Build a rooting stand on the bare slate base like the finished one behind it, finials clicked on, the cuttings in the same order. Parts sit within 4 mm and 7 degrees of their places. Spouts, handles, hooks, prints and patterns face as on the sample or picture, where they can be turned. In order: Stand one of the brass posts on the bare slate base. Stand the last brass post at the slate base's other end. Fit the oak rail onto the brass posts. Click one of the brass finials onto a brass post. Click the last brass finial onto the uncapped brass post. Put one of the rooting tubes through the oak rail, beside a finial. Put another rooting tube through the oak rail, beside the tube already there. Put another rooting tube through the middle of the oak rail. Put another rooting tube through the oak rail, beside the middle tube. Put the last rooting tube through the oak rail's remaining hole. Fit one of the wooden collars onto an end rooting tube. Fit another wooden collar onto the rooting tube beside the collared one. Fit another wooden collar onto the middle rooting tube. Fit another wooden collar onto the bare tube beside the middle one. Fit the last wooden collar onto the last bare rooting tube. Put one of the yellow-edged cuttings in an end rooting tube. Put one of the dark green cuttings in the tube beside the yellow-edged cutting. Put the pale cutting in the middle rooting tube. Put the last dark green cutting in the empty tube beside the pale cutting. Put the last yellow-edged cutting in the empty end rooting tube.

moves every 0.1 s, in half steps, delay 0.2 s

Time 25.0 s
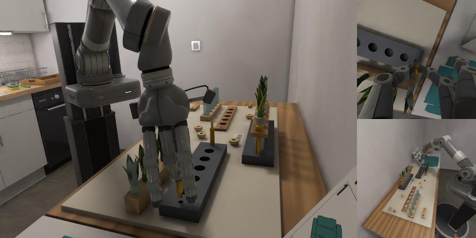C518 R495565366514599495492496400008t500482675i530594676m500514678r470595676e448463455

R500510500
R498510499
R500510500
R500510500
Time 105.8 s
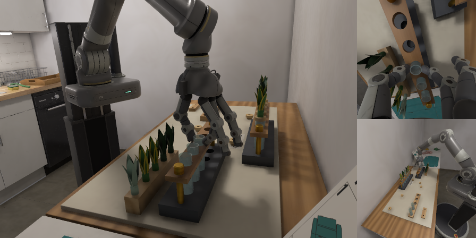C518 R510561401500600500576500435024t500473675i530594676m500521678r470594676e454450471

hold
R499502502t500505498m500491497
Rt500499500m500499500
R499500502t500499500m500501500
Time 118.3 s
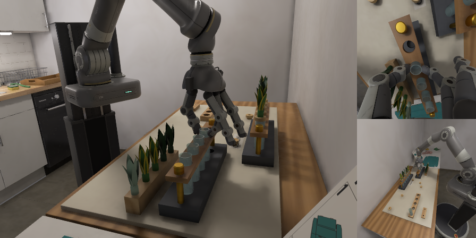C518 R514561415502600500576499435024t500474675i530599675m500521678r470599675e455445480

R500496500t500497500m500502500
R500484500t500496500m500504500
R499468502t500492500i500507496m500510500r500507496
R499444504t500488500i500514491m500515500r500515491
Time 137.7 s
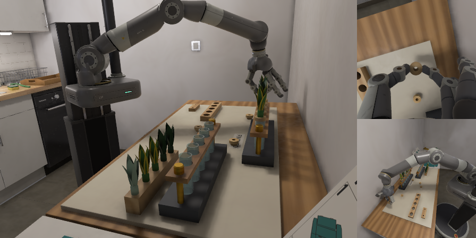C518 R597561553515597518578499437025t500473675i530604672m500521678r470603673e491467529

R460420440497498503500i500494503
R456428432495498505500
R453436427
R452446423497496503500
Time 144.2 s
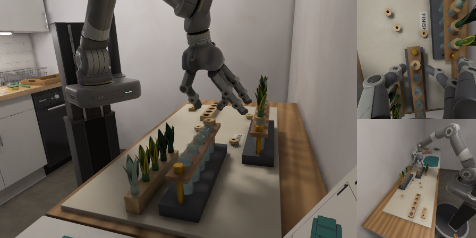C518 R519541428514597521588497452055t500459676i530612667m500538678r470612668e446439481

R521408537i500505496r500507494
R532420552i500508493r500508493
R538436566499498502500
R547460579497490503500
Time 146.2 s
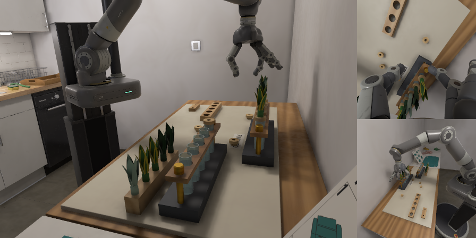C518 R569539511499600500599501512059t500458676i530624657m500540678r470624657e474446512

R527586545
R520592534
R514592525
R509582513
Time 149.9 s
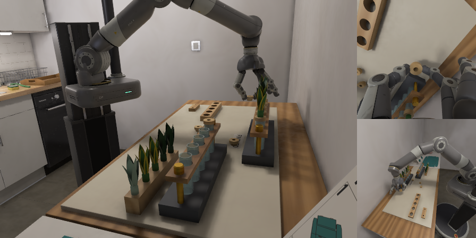C518 R575558521501600496599499513025t500473675i530605671m500522677r470605671e482455517

R478406465496500501500
R473414453496500501500
R470422444i500497501r500497501
R462436434496500501500
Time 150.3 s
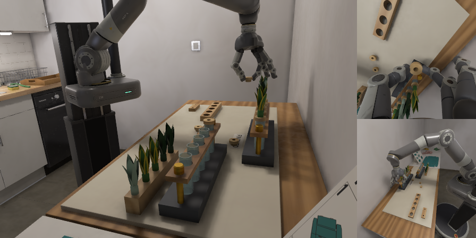C518 R571537513502600493599498514025t500473675i530597675m500522677r470597675e473445516

R456448424
R452464417496500501500
R451480412496502501500
R449492412496502501500
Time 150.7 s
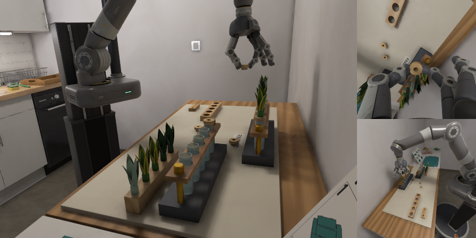C518 R561525497503600491599499514025t500473675i530595676m500522677r470595676e463437512

R449498412496500499500
R450500410496500499500
R448500409496500501500
R449500412494500500500
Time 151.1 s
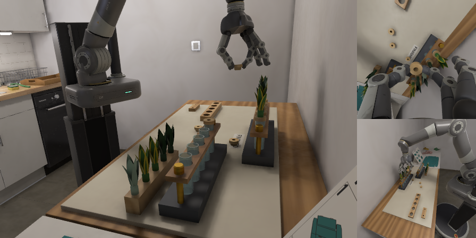C518 R550524477504599488599498513025t500473675i530595676m500522677r470595676e454433508

R449500412
R449500412496500499500
R450502410496500499500
R449504412496502501500
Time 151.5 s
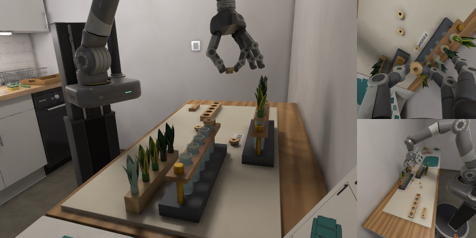C518 R538524457504599485599498514025t500473675i530595676m500522677r470595676e447430504

R449504412494502500500
R449514412494500498500
R451522414496500499500
R453536419496500499500
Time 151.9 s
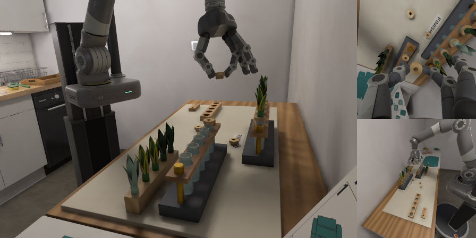C518 R527526437504598481599498513025t500473675i530595676m500522677r470595676e443429500

R456550424496500499500
R463566438496500499500
R473576453494500498500
R484572473
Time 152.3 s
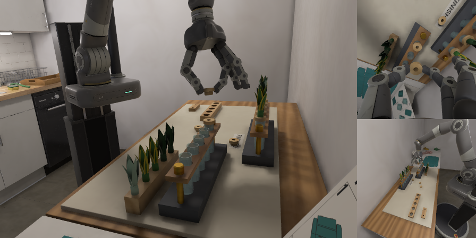C518 R517537420505598479599498513025t500473675i530595676m500522677r470595676e443432493

R493562488496500499500
R497544495
R500530500
R500518500
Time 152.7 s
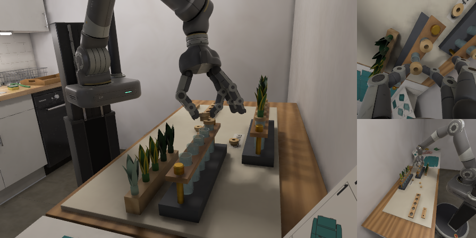C518 R514551416505597477599498513025t500473675i530595676m500522677r470595676e446435489

R500510500
R500504500
hold
hold
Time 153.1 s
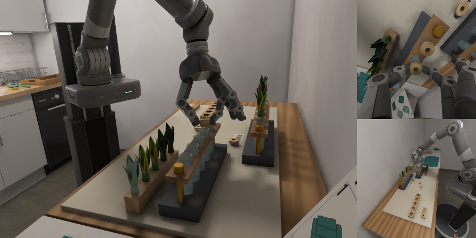C518 R515554416506597476599498513025t500473675i530595676m500522677r470595676e447436488

hold
R498504499
R498510499499502502500
R498510499501502502500
R500508500
R500506500502500501500
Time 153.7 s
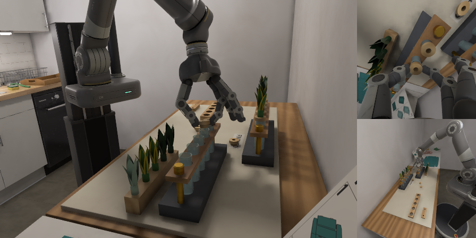C518 R514555416504597476599499513025t500473675i530595676m500522677r470595676e448436488

R499504502504500501500
R499504502510500501500
R499506498518500501500
R500508492526500503500
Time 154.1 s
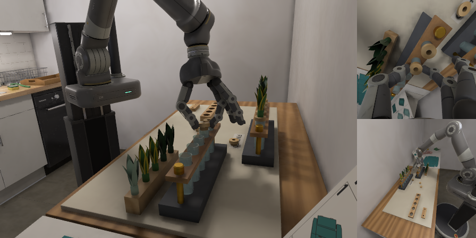C518 R514556416504598479599499512025t500473675i530595676m500522677r470595676e448437486

R501510488528498503500
R502508492520498503500
R501502498510500501500
hold
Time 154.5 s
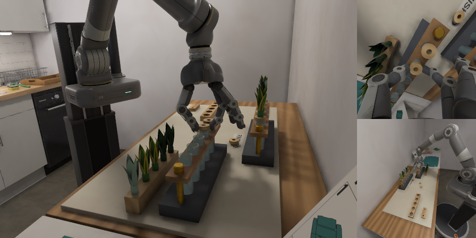C518 R514558415502600497599499513025t500473675i530595676m500522677r470595676e449443476

hold
R500500500t500514496m500478492
R500498500t500504499m500493498
Rt500499500m500501500
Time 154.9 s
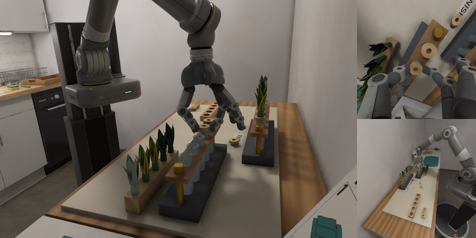C518 R514558415502600500599498513026t500473675i530595676m500522678r470595676e449444476

R500496500t500498500m500502500
R500484500t500497500m500503500
R499468502t500496500i500502499m500504500r500502499
R499446504t500486500i500515492m500515500r500515492
R499430510499498502500i500517491r500517491
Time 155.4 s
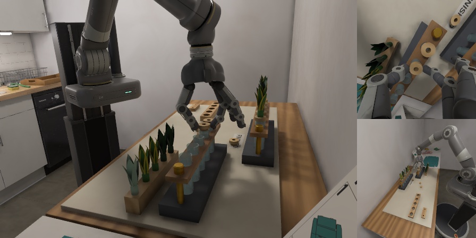C518 R514554415502600500599498513033t500470675i530595676m500526678r470595676e448443477

R500420531t500491500i500516490r500516490
R501424556500498500500i500515489r500515489
R499444579500496500500i500513490r500513490
R500468593i500509493r500509493
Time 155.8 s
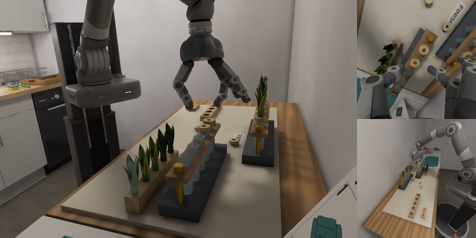C518 R515538422502600499599498514057t500459675i530614665m500539678r470614665e444436485

R502490600501498502500i500505496r500505496
R501504602501496502500
R501516602
R500524599502498501500i500501499r500501499
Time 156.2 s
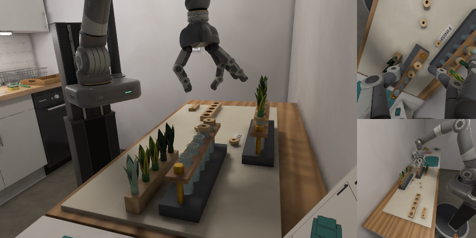C518 R515534444501600499599499517058t500459675i530623658m500540678r470623658e438429497

R500530599502496501500
R501534598
R502542594501498502500
R503548590502496501500
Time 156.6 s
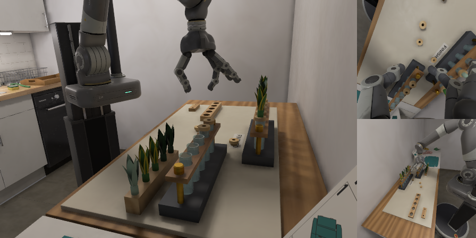C518 R515541466501600499598499519058t500459675i530624657m500540678r470624657e436425505

R500560583
R498568576500498500500
R500576562500496500500
R502582546
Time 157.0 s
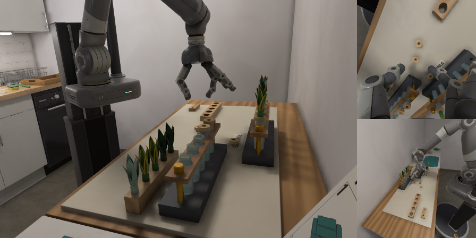C518 R515554485500600500598500521058t500459675i530624657m500540678r470624657e439426508

R500578529502498501500e545520494
R500564516
R500544508500498500500
R499528502
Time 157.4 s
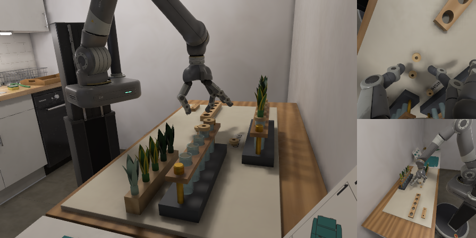C518 R516569492500600500597500523058t500459675i530624657m500540678r470624657e447429506

R498518499
R499510498
R501504498
hold
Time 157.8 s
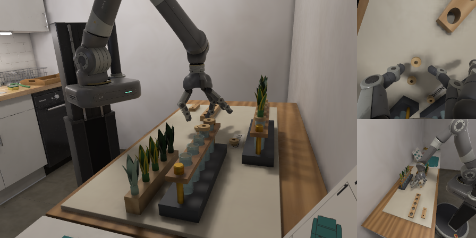C518 R516575493499600500597501523058t500459675i530624657m500540678r470624657e452432505

hold
R500510500t500504501m500496500
R500522500501500498500m500495500
R500530500t500505500m500495500
R500532500t500505500m500495500
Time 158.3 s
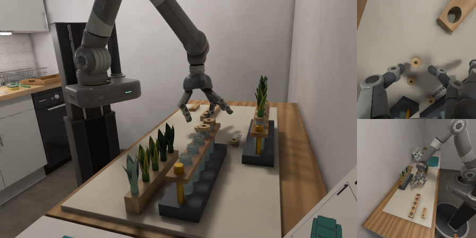C518 R516577493500600500597500523055t500460676i530624657m500538678r470624657e453433504

R498530499t500506500m500495500
R500522500m500495500
R500516500t500505500m500495500
R500508500t500505500m500495500
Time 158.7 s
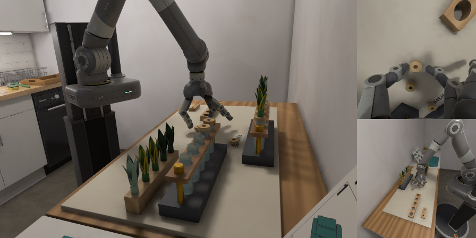C518 R516584493500600500597500523044t500466676i530624657m500532678r470624657e457436502

Rt500505500m500495500
R498500499t500505500m500495500
Rt500505500m500495500
Rt500505500m500495500
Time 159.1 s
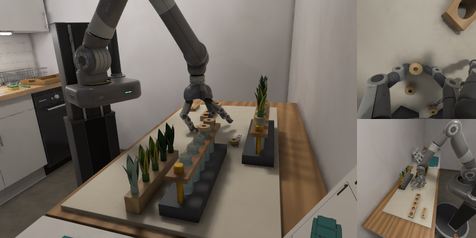C518 R516586493500600500597500523034t500470676i530624657m500527678r470624657e458437502

Rt500504499i500499501m500493498r500499501
Rt500511496i500495504m500482493r500495504
R500498500t500519492i500493506m500471487r500493506
R500486500t500520492i500492506m500469486r500492506
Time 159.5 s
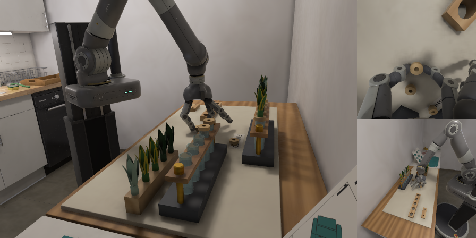C518 R516586493500600500597500523028t500473676i530624657m500524679r470624657e458437502

R501468498498498499500t500521492i500492506m500468486r500492506
R498450491i500492506r500492506
R497438481496500499500i500492505r500492505
R497430458494502498500i500492505r500492505
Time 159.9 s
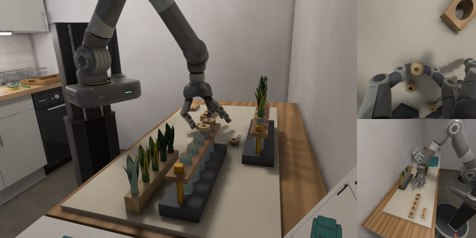C518 R516581492501600499597500524025t500475675i530615664m500523678r470615664e454433504

R495430441494502498500i500492505r500492505
R495436426494500498500i500492505r500492505
R496446416494500498500i500492504r500492504
R495454412494500498500i500491504r500491504
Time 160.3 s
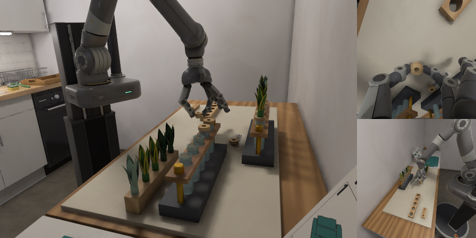C518 R515565482502600495597499523025t500475675i530605671m500523678r470605671e443428505

R494462407494500498500
R493466405492500498500
R493470405492500498500
R493472403492500498500
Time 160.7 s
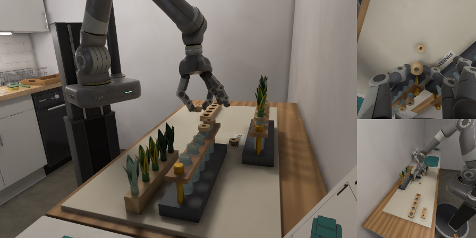C518 R513555462504600491597498524025t500475675i530596675m500523678r470596675e439427502

R495474403494500498500
R495476405494502498500
R493478403492502498500
R492480400492500498500
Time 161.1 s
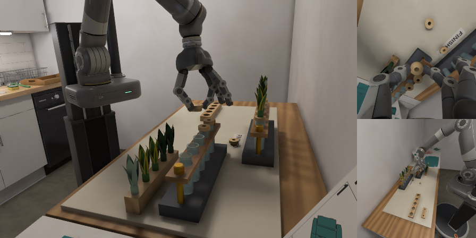C518 R512549440505599486597498524025t500475675i530596675m500523678r470596675e439429496

R494484401492500498500
R493494403492500498500
R493504411492500498500
R494518430494500498500
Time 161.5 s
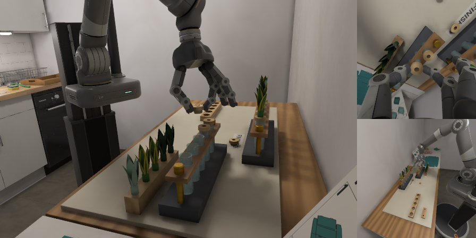C518 R510545420506598482597498523025t500475675i530596675m500523678r470596675e440432491

R497530451494500498500
R499532475
R500526494
R500518500
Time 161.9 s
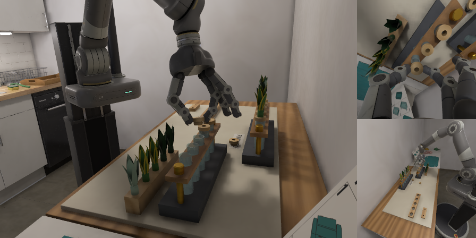C518 R509550403507597478597498523025t500475675i530596675m500523678r470596675e444437482

R502510501
hold
R499500502
hold
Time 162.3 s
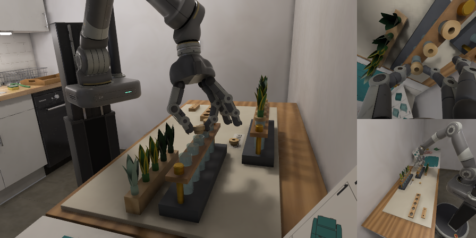C518 R509554403507597477597498523025t500475675i530596675m500523678r470596675e444438481

hold
hold
R498504499
R499508498
R499510498
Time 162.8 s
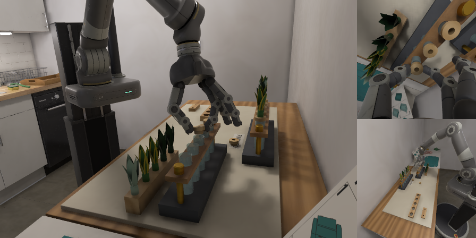C518 R509554403507597477597498523025t500475675i530596675m500523678r470596675e444438481

R500508500502500499500
R499506504504500499500
R499504504506500502500
R501506498512500503500
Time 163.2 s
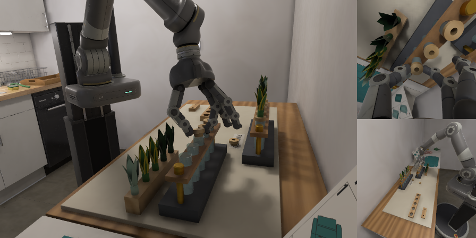C518 R509556403508597478597498523025t500475675i530596675m500523678r470596675e444439480

R502508494521500506500
R501508490527500507500
R501508490525500507500
R502504494516500502500
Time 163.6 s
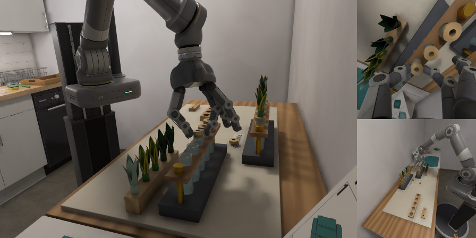C518 R509557403505599490597498523025t500475675i530596675m500523678r470596675e446444473

hold
hold
hold
Rt500515495i500499501m500475491r500499501
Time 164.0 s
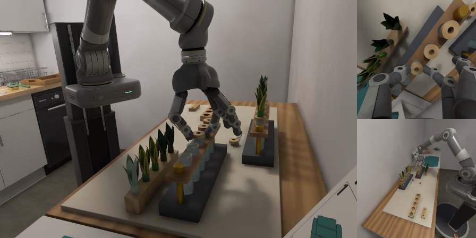C518 R509558402503600500597497523025t500475675i530596675m500523678r470596675e447448469

R500498500t500505499m500491498
Rt500499500i500501500m500501500r500501500
R500494500t500498500i500500499m500502500r500500499
R500484500t500497499m500503499
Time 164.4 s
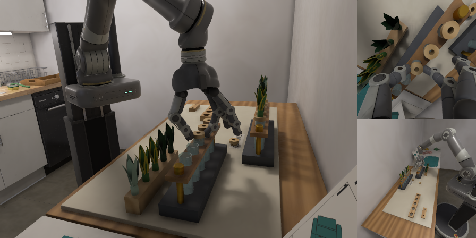C518 R509558402503600500597497523027t500474676i530595676m500524678r470595676e447448469

R500470500500498500500t500496500m500503500
R499458502500490500500t500487500i500515493m500512500r500515493
R501448504498480501500t500486500i500517491m500513500r500518491
R507440514496472501500i500522487r500522487
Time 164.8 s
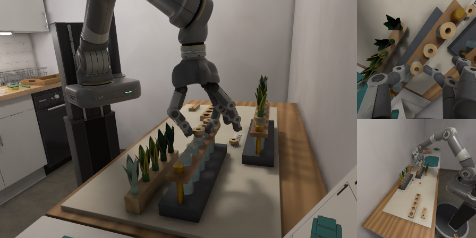C518 R509554402503600500597497524032t500472675i530595675m500527678r470595675e446446470

R514438526496466499500t500494500i500517489r500516489
R521450539496466499500i500512491r500512491
R526466550496466499500i500507495
R532486558496466499500r500503497
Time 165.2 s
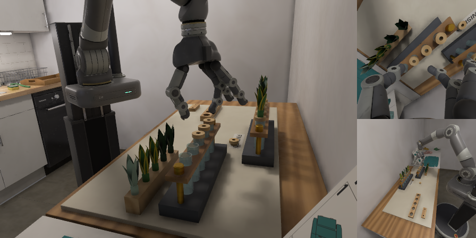C518 R511540406504600497589498546058t500459676i530620661m500540678r470620661e443440476

R533500561496464499500i500502498r500502498
R533510561497464497500
R533514563497466497500
R531516562497466497500
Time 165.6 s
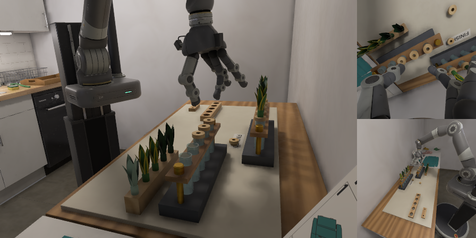C518 R518537419506600495573499569058t500458676i530624657m500540678r470624657e442436482

R531516560497466497500
R531516560499466498500
R531516560499466496500
R533520561497466495500
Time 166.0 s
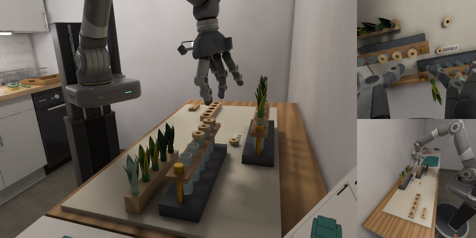C518 R526541433509599495552500586058t500458676i530624657m500540678r470624657e442435485

R534528559497468495500
R535548555499480498500
R537570554
R534584542
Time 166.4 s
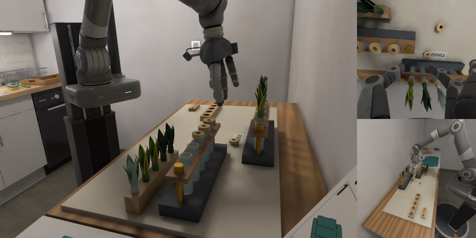C518 R532545444513599495531501595058t500458676i530624657m500540678r470624657e443435487

R526586528
R517576513
R512564503
R508546500
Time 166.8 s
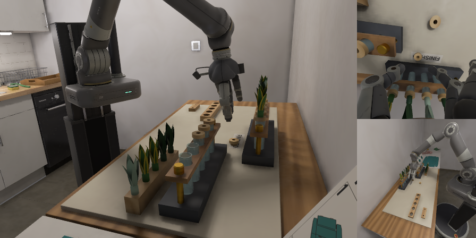C518 R540565454513599496528501596058t500458676i530624657m500540678r470624657e455442483

R504530499
R500518500
R500510500
hold
